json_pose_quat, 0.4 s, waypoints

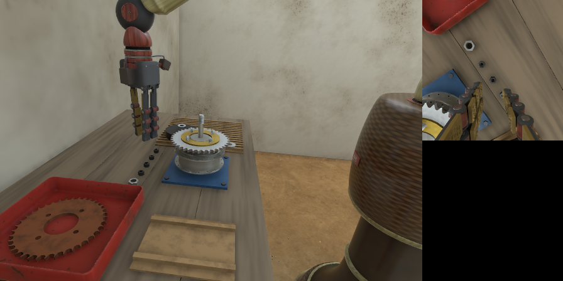R 792 213 113, -2 0 -100, 94 -34 -2, 32. Camera 465 744 356, 23 -89 -40, -96 -28 6
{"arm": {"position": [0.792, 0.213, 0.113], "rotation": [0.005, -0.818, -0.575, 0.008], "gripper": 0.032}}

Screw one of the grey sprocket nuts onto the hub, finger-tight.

{"arm": {"position": [0.792, 0.213, 0.042], "rotation": [0.003, -0.818, -0.575, 0.003], "gripper": 0.024}}
